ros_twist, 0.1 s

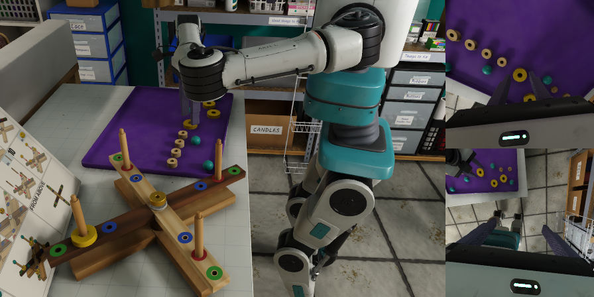R 277 -128 347, 0 0 -100, 0 -100 0, 128. L 450 135 41, 0 0 -100, 75 -66 0, 52. Base. Camera 102 991 568, 22 -79 -57, -95 -29 3

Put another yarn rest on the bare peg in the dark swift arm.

right_twist: {linear: {x: 0.000, y: 0.000, z: 0.000}, angular: {x: 0.00, y: 0.00, z: 0.00}}
right_gripper: {position: 0.128}
left_twist: {linear: {x: 0.003, y: 0.001, z: -0.062}, angular: {x: 0.00, y: 0.00, z: 0.00}}
left_gripper: {position: 0.052}
cmd_vel: {linear: {x: 0.000, y: 0.000}, angular: {z: 0.00}}
